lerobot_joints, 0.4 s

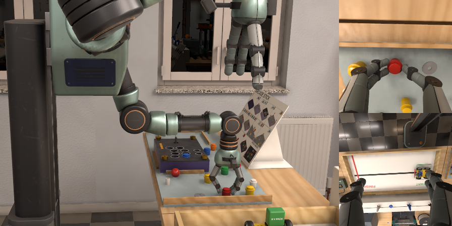R joints 28 97 125 -67 109 127, 330 -400 534, 0 0 -100, 0 100 0, 126, tips 0 -75 146, 12 74 147, -12 74 147. L joints 11 2 80 2 -91 -2, 480 248 38, 0 0 -100, -100 3 0, 26, tips 0 22 145, 12 -21 147, -12 -21 146. Torso joints 906. Base. Camera 101 -1175 649, 12 97 -23, 99 -12 2
{"right_j1.pos": 28.4, "right_j2.pos": 97.5, "right_j3.pos": 125.4, "right_j4.pos": -67.1, "right_j5.pos": 108.8, "right_j6.pos": 127.3, "right_grip.pos": 100, "right_thumb_x.pos": 0.0, "right_thumb_y.pos": -74.9, "right_thumb_z.pos": 145.6, "right_index_x.pos": 11.5, "right_index_y.pos": 73.7, "right_index_z.pos": 146.7, "right_middle_x.pos": -11.5, "right_middle_y.pos": 73.7, "right_middle_z.pos": 146.7, "left_j1.pos": 11.2, "left_j2.pos": 1.7, "left_j3.pos": 79.7, "left_j4.pos": 1.9, "left_j5.pos": -90.9, "left_j6.pos": -2.0, "left_grip.pos": 20, "left_thumb_x.pos": 0.0, "left_thumb_y.pos": 22.0, "left_thumb_z.pos": 144.9, "left_index_x.pos": 11.5, "left_index_y.pos": -20.8, "left_index_z.pos": 146.7, "left_middle_x.pos": -11.5, "left_middle_y.pos": -20.8, "left_middle_z.pos": 146.2, "t1.pos": 906.4, "forward.pos": 0.0, "left.pos": 0.0, "turn_left.pos": 0.0}

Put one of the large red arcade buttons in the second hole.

{"right_j1.pos": 28.4, "right_j2.pos": 97.6, "right_j3.pos": 125.4, "right_j4.pos": -67.0, "right_j5.pos": 108.7, "right_j6.pos": 127.3, "right_grip.pos": 100, "right_thumb_x.pos": 0.0, "right_thumb_y.pos": -74.9, "right_thumb_z.pos": 145.6, "right_index_x.pos": 11.5, "right_index_y.pos": 73.6, "right_index_z.pos": 146.8, "right_middle_x.pos": -11.5, "right_middle_y.pos": 73.6, "right_middle_z.pos": 146.8, "left_j1.pos": 10.3, "left_j2.pos": 4.5, "left_j3.pos": 84.6, "left_j4.pos": 4.7, "left_j5.pos": -94.8, "left_j6.pos": -2.1, "left_grip.pos": 9, "left_thumb_x.pos": 0.0, "left_thumb_y.pos": 12.8, "left_thumb_z.pos": 141.7, "left_index_x.pos": 11.5, "left_index_y.pos": -12.1, "left_index_z.pos": 144.4, "left_middle_x.pos": -11.5, "left_middle_y.pos": -14.1, "left_middle_z.pos": 144.0, "t1.pos": 906.4, "forward.pos": 0.0, "left.pos": 0.1, "turn_left.pos": 0.0}
